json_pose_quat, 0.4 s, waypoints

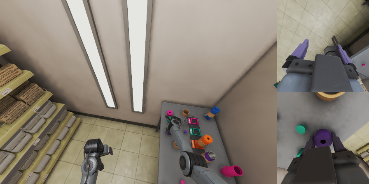R 517 -394 837, 1 0 -100, -36 93 0, 58. L 432 167 1009, 0 0 -100, 0 -100 0, 94. Base. Head -15 48. Camera 236 -20 1798, 64 -17 -75, -25 -97 0
{"right": {"position": [0.517, -0.394, 0.837], "rotation": [0.002, -0.180, 0.984, -0.002], "gripper": 0.058}, "left": {"position": [0.432, 0.167, 1.009], "rotation": [0.000, -1.000, 0.000, 0.000], "gripper": 0.094}, "base": [0.000, 0.000, 0.000], "head": [-0.257, 0.841]}

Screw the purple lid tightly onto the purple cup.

{"right": {"position": [0.502, -0.420, 0.889], "rotation": [0.000, -0.359, 0.933, 0.000], "gripper": 0.054}}
